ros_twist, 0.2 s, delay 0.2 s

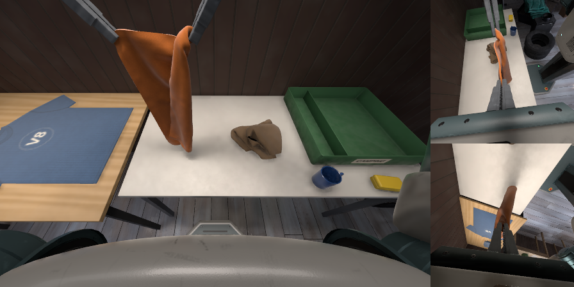R 550 51 504, -3 56 -83, -98 -17 -8, 6. L 549 253 507, 0 -56 -83, -100 -1 0, 3. Base. Head 0 54. Camera 128 1 640, 58 0 -82, 0 -100 0

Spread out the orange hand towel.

right_twist: {linear: {x: -0.043, y: 0.003, z: 0.006}, angular: {x: -0.03, y: -0.33, z: 0.58}}
right_gripper: {position: 0.005}
left_twist: {linear: {x: -0.044, y: 0.000, z: 0.005}, angular: {x: 0.04, y: 0.00, z: 0.00}}
left_gripper: {position: 0.000}
cmd_vel: {linear: {x: 0.000, y: 0.000}, angular: {z: 0.00}}
head: {pan: 0.00, tilt: 0.00}
